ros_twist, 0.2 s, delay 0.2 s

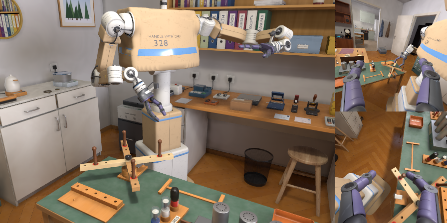R 261 -159 267, 52 38 -77, 61 -79 1, 69, tips 0 -43 146, 0 43 146. L 374 294 556, 2 -100 -7, -97 -3 22, 126, tips 0 75 146, 0 -74 147. Base. Camera 1204 -711 666, -80 50 -33, 53 85 1

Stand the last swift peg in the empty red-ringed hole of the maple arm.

right_twist: {linear: {x: -0.001, y: 0.001, z: 0.002}, angular: {x: 0.00, y: 0.00, z: 0.00}}
right_gripper: {position: 0.070}
right_thumb: {thumb_x: 0.000, thumb_y: 0.000, thumb_z: 0.000}
right_index: {index_x: 0.000, index_y: 0.000, index_z: 0.000}
left_twist: {linear: {x: 0.000, y: 0.000, z: 0.000}, angular: {x: 0.00, y: 0.00, z: 0.00}}
left_gripper: {position: 0.126}
left_thumb: {thumb_x: 0.000, thumb_y: 0.000, thumb_z: 0.000}
left_index: {index_x: 0.000, index_y: 0.000, index_z: 0.000}
cmd_vel: {linear: {x: 0.000, y: 0.000}, angular: {z: 0.00}}
